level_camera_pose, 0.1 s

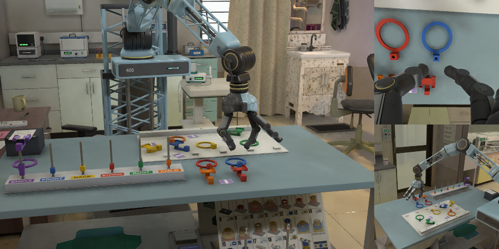R 171 439 1334, 4 100 1, 98 -4 17, 28, tips 0 -27 176, 30 125 157, 0 24 178, -30 125 157. Base. Camera 524, 0 27 96, 100 1 0
R543610584504600501598496517028t500500500i500500500m500500500r500500500 B500500500

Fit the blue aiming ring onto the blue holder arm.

R543613584504600501598496517019t500505499i500497502m500493498r500497502
